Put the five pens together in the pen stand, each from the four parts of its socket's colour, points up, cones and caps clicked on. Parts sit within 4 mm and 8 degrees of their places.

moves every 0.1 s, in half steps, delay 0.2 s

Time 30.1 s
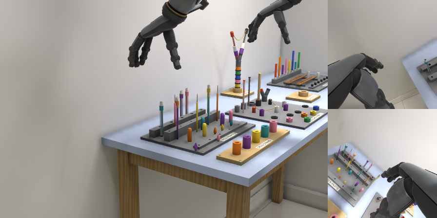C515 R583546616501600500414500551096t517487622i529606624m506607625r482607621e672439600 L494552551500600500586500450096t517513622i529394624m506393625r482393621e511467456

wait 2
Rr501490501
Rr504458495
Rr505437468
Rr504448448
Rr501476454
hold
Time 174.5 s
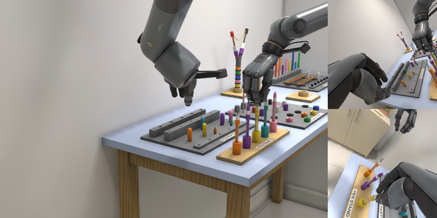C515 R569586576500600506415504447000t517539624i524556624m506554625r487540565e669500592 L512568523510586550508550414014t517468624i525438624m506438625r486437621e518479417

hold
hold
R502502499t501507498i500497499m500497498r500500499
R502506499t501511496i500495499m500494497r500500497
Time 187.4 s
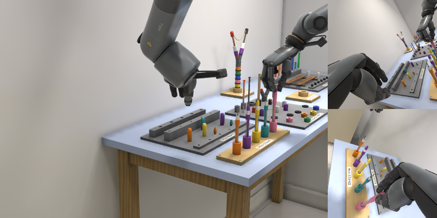C515 R588583599499600502402500479005t517536624i524557625m506559625r486543556e683483593 L512568524510586550508550414014t517468624i525438624m506438625r486437621e518479417

Rt500499500i500502500m500502500
Rt500498500i500502500m500502500
R503500501t500494500i501506500m500506500r500499502
Rt500492499i501510499m500509499r500498506
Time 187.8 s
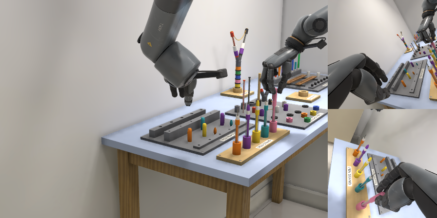C515 R588584599499600502402500479009t517535624i525558625m506561625r486543556e682484593 L512568523510586550508550414014t517468624i525438624m506438625r486437621e518479417

R500498500i501507500m500505500r500497506
Rt500497500m500501500r500498507
Rt500499500r500499505
R500498500i500499500r500500504
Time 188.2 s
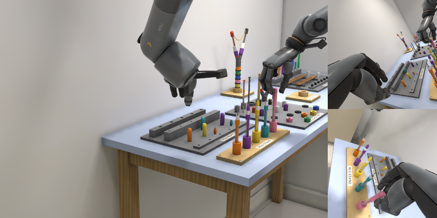C515 R588584600499600502402500479024t517527623i525567625m506568625r487541562e682484593 L512568524510586550508550414014t517468624i525438624m506438625r486437621e518479417

R500482500
R497464499
R489462497500502500500e508490498
R473472496500504500500
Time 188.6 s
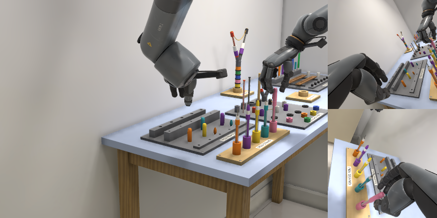C515 R588581600499600502402500479023t517527623i525567625m506567625r487540566e683481594 L512568524510586550508550414014t517468624i525438624m506438625r486437621e518479417

R448488494498508501500
R426502492498510501500
R415514489500512500500
R408520487500512500500
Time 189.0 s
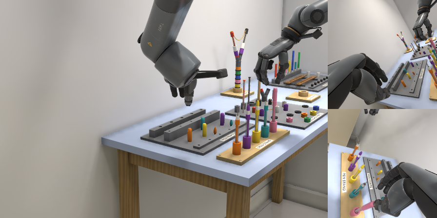C515 R579577598499600502401499483023t517527623i525566625m506567625r487540566e680490592 L513568523510586550508550414014t517468624i525438624m506438625r486437621e518479417

R405524486500514500500
R405528486500514500500
R407532485500512500500
R408534487500512500500
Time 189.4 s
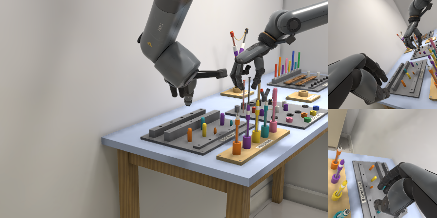C515 R559581596500600501400500493023t517527623i525566625m506567625r487540566e665508587 L512568524510586550508550414014t517468624i525438624m506438625r486437621e518479417

R413540490498512501500
R421544489500512500500
R436546491501510502500
R456544493501508502500
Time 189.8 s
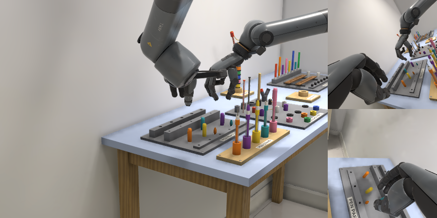C515 R539590593501600500400501502023t517527623i525566625m506567625r487540566e646518581 L512568523510586550508550414014t517468624i525438624m506438625r486437621e518479417

R476536497501506502500
R491528499
R498516501
R503506501
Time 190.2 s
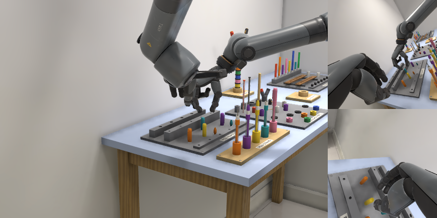C515 R531598592500600500400500507023t517527623i525566625m506567625r487540566e637521576 L512568523510586550508550414014t517468624i525438624m506438625r486437621e518479417

hold
hold
R500514500
R500528500
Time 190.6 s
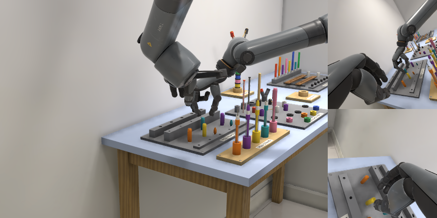C515 R531600592500600500400500507023t517527623i525566625m506567625r487540566e637522576 L512568524510586550508550414014t517468624i525438624m506438625r486437621e518479417

R500534500
R500532500500502500500t500502500i500497500m500497500
R500530500t500505500i499494500m500495500
R500528500m500495500
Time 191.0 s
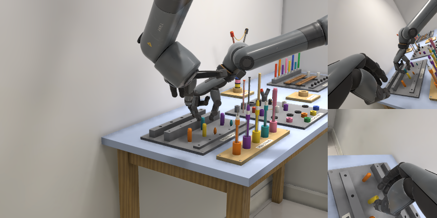C515 R531606592500600500400500507023t517527623i525566625m506567625r487540566e634522574 L512568524510586550508550414014t517468624i525438624m506438625r486437621e518479417

R500518500t500504500i499494500m500495500
Rt500504500i499494500m500495500
Rt500504500i499494500m500495500
Rt500504500i499494500m500494500
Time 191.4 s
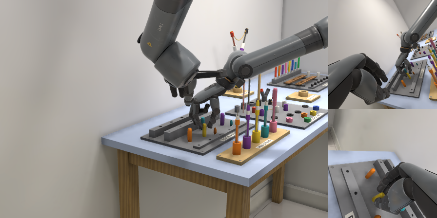C515 R531611592500600500400500508012t517532624i525559625m506561625r487540566e632523573 L512568523510586550508550414014t517468624i525438624m506438625r486437621e518479417

Rt500501499i500498499m500499499
Rt500503499i500498499m500499499r500500499
Rr500500498
Rr500500497
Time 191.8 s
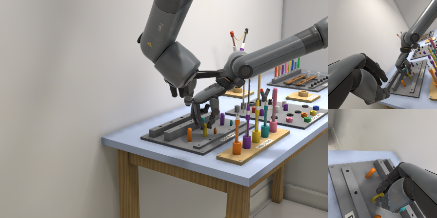C515 R531610592500600500400500508007t517533624i524555625m506557625r487540566e632523573 L512568523510586550508550414014t517468624i525438624m506438625r486437621e518479417

hold
hold
R507482496500496500500
R517464493500490500500
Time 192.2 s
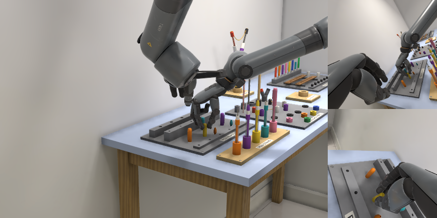C515 R531610592500600500400500508007t517533624i524556625m506558625r487540564e632523573 L512568524510586550508550414014t517468624i525438624m506438625r486437621e518479417

R536450487500482500500
R552440479500476500500
R563434474498470501500
R568432470497466499500
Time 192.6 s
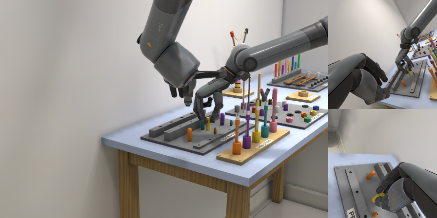C515 R536602590500600501400500498007t517533624i524556625m506558625r487540563e644519580 L512568523510586550508550414014t517468624i525438624m506438625r486437621e518479417

R570432469497466499500
R570432469497466499500
R568432470497466499500
R566438471497468499500
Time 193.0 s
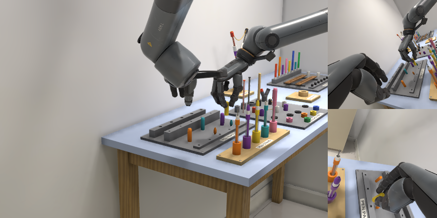C515 R551587584500600500403500474007t517533624i524556625m506558625r487540563e659507591 L512568524510586550508550414014t517468624i525438624m506438625r486437621e518479417

R561448474498472501500
R552462477498476501500
R535480485499482498500
R522496491499490498500
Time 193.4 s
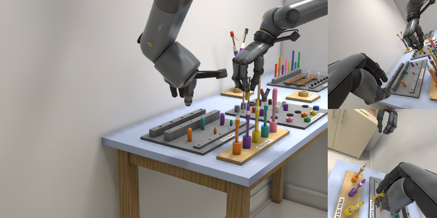C515 R564575577499600499412499453007t517533624i524556625m506558625r487540563e668492597 L512568524510586550508550414014t517468624i525438624m506438625r486437621e518479417

hold
R502502499498498501500
R501500502
hold
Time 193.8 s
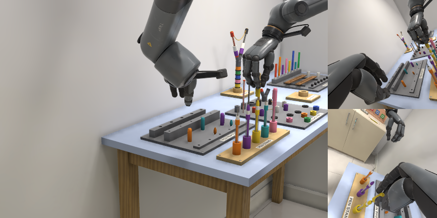C515 R568573576500600499415499447007t517533624i524556625m506558625r487540563e669489598 L512568524510586550508550414014t517468624i525438624m506438625r486437621e518479417

hold
R499506498501500497500
R501514497503500497500
R502520499
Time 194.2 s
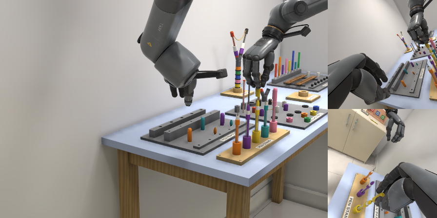C515 R569573576500600499415499447007t517533624i524556625m506558625r487540563e668489598 L512568524510586550508550414014t517468624i525438624m506438625r486437621e518479417

R502522499
R500522500
R500522500
R500520500
